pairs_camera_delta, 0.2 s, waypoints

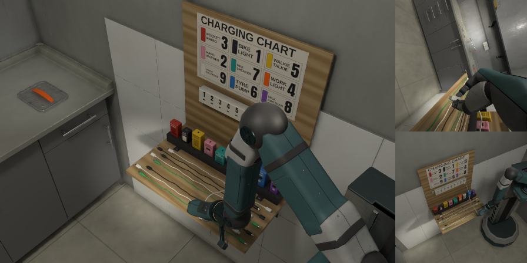R 11 270 1277, 7 34 94, -92 -35 19, 1, tips 15 35 124, 16 56 125, 7 45 63. Base. Camera 1989, 0 -74 -67

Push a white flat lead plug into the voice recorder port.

position x=-9 y=-13 z=+5 rotation rx=+2.0 ry=-0.7 rz=-0.7 grip=-1 thumb thumb_x=+3 thumb_y=+20 thumb_z=-7 index index_x=+3 index_y=-19 index_z=-8 | base forward=+0 left=+0 turn_left=+0.0
